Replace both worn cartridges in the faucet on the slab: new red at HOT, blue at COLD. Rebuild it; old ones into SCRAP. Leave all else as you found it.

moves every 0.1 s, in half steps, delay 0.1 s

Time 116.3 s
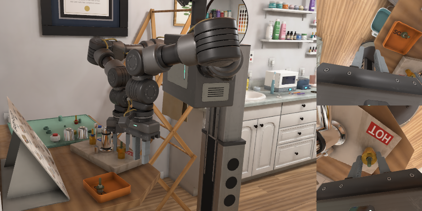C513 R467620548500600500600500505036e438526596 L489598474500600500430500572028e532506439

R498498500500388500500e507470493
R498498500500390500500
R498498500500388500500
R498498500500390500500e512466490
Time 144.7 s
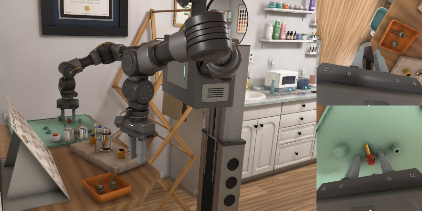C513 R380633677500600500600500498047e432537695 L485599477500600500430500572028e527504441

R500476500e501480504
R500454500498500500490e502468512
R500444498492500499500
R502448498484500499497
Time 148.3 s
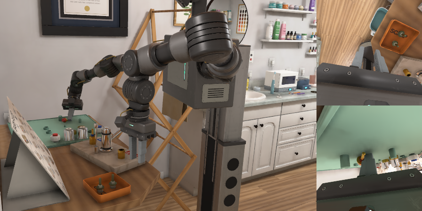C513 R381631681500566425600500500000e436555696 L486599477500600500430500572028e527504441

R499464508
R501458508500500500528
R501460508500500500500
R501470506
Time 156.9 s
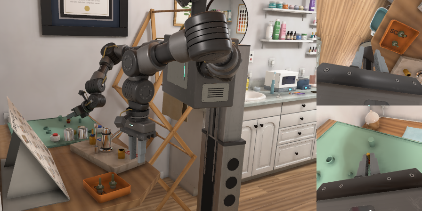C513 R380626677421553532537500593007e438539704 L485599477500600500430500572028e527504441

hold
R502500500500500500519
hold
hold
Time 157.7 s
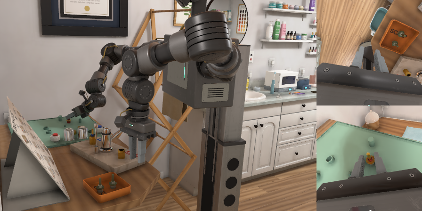C513 R380626677421553532537500593026e438539704 L486599477500600500430500572028e527504441

R498480500500498498500e512492520
R498468500497492494500e527480538
R498476500496484487500e532470545
R499490496494476479500e535472551
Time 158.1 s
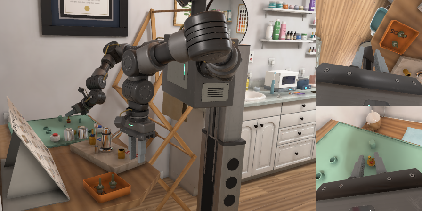C513 R380621677422557527532500595026e442535710 L486599477500600500430500572028e527504441

R499496494494472477500e540480548
R499498494494472477500e540490544
R499498494494472477500e537496536
R499498496496470474500
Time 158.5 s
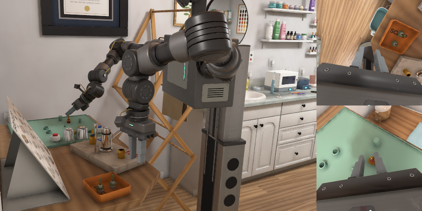C513 R380621676430570509513499599026e450533719 L486599477500600500430500572028e527504441

R499498496498470474500
R501498496500472476500
R502498498500474476500
R502498500502472475500
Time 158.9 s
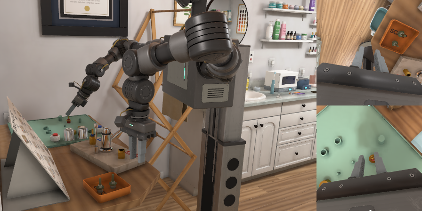C513 R380620675443582495491500600026e452530721 L486599477500600500430500572028e527504441

R500498500504472475500
R500498500504472475500
R500498498506472475500
R502498500508472476500
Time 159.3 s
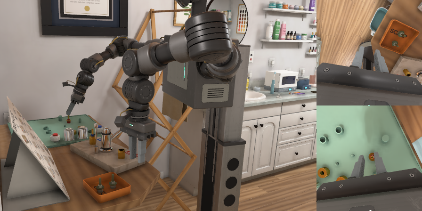C513 R380620675461591488471500596026e449527718 L486599477500600500430500572028e527504441

R502498502508474476500
R503498504510474476503
R501498504511472478500
R501496504513472480500
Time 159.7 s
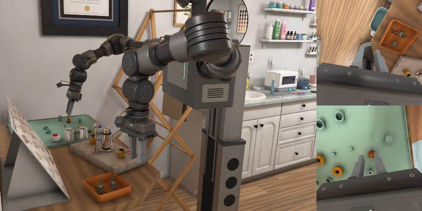C513 R380620675479597488452500588027e443524711 L486599477500600500430500572028e527504441

R501496504515472479500e464494453
R501496504515472479500
R501498504515474479500
R499496506515476481500
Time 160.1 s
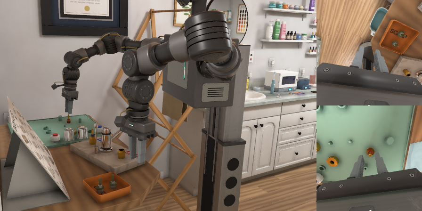C513 R380619676495600496435500576029e435523701 L486599477500600500430500572028e527504441

R499496504511484490500
hold
R502500502
hold
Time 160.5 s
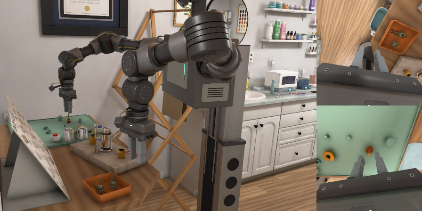C513 R380619677500600500430500571029e432522696 L486599477500600500430500572028e527504441

R500504500
R498520498e498522502
R500536498e498538500
R502538502
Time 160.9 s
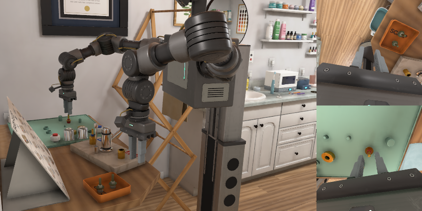C513 R380623677500600500430500572029e432526696 L486599477500600500430500572028e527504441

R500526502
R500512500
hold
hold
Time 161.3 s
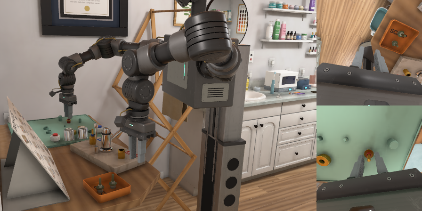C513 R380626677500600500430500572029e432528695 L486599477500600500430500572028e527504441

R500500500500500500471
R500500500
hold
hold
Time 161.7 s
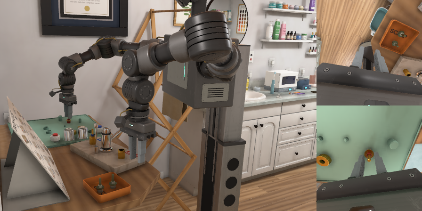C513 R380626677500600500430500572012e432528695 L486599477500600500430500572028e527504441

hold
hold
hold
hold
R500480500
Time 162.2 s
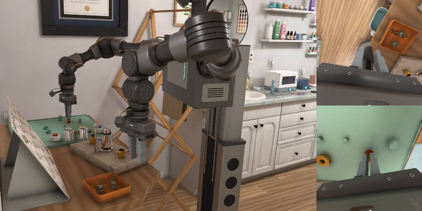C513 R380626677500600500430500572007e432528695 L486599477500600500430500572028e527504441

R500458500
R505440495
R512432486
R526440459
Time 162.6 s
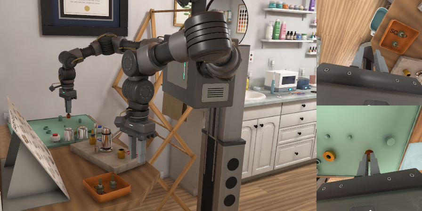C513 R381617676499600500430499572007e433524697 L486599477500600500430500572028e527504441

R542452434
R555466418500500498500
R558474413e496480488
R560478409e492468479
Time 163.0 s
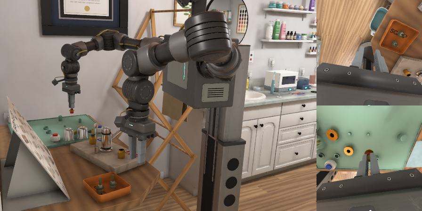C513 R392607660500600500430500572007e434518698 L486599477500600500430500572028e527504441

R562480409e489468471
R562478409
R560478409
R560480409e481474448
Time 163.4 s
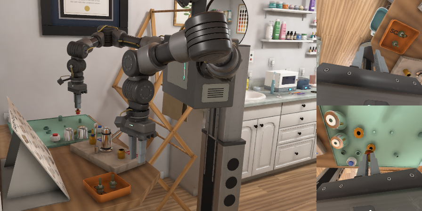C513 R404602641500600500430500572007e431512691 L486599477500600500430500572028e527504441

R562480409e482464438
R562478409e481470434
R560478411e483478432
R560480411e483480426
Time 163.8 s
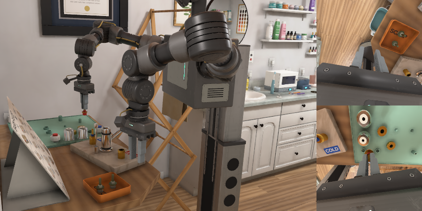C513 R416599624500600500430500572007e428507681 L486599477500600500430500572028e527504441

R560480411e486480419
R558478411
R560478409
R560478411
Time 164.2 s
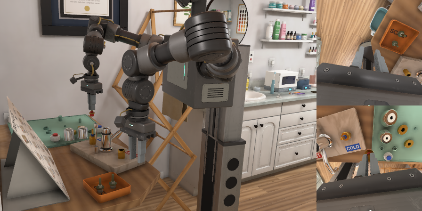C513 R428594605500600500430500572007e425503664 L486599477500600500430500572028e527504441

R560480411
R560482409
R560484409e514482400
R562486409e520484399
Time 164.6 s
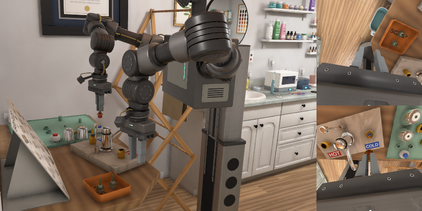C513 R441590586500600500430500572007e425500644 L486599477500600500430500572028e527504441

R560490411e524490403
R562496409
R560502409
R558518413
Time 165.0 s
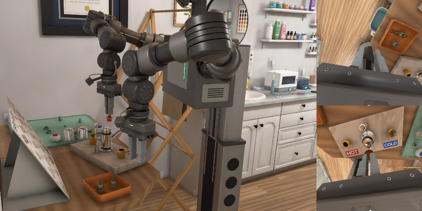C513 R455589565500600500430500572007e432498617 L486599477500600500430500572028e527504441

R555534418
R546550434
R534562450
R521562470
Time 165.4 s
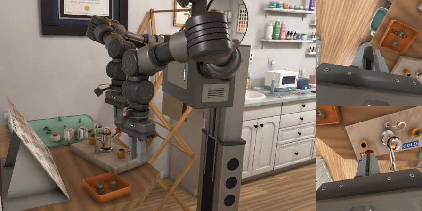C513 R465599550500600501430500572007e439507600 L486599477500600500430500572028e527504441

R510556484
R503544495
R502534500
R500518500
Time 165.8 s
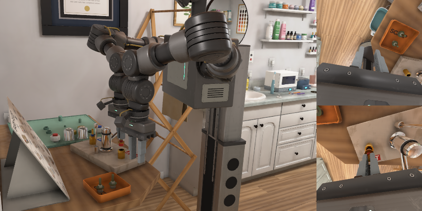C513 R467609548500600500430500572007e439514596 L486599477500600500430500572028e527504441

hold
hold
hold
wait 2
R500504502
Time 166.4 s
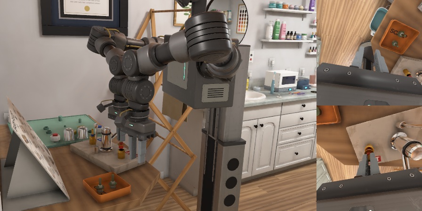C513 R467610548500600500430500572007e439515596 L486599477500600500430500572028e527504441

R502508502
R502510502
R500510502
R500512502
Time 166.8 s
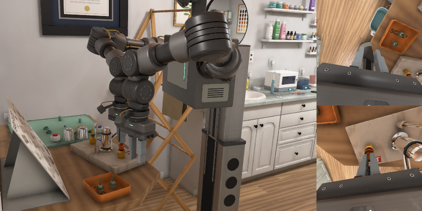C513 R467611548500600500430500572007e439516596 L486599477500600500430500572028e527504441

R500512500e503502495
R500510500
R500510500
R500512502
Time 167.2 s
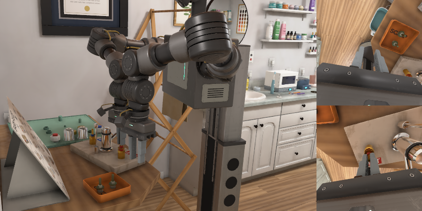C513 R467614548500600500430500572007e440517595 L486599477500600500430500572028e527504441

R500508500
R500504500
hold
hold
R500500500500500500521
